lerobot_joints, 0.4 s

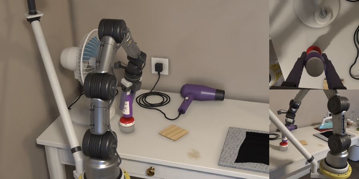R joints -42 13 24 96 25 41 98, 282 341 125, -8 30 -95, 96 27 0, 41. Camera -479 -1092 981, 44 78 -44, 86 -51 -5
{"j1.pos": -41.9, "j2.pos": 12.6, "j3.pos": 24.3, "j4.pos": 96.4, "j5.pos": 24.7, "j6.pos": 41.3, "j7.pos": 98.4, "grip.pos": 51}

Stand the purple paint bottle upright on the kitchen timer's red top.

{"j1.pos": -42.6, "j2.pos": 13.9, "j3.pos": 25.4, "j4.pos": 96.2, "j5.pos": 25.8, "j6.pos": 39.1, "j7.pos": 97.8, "grip.pos": 46}
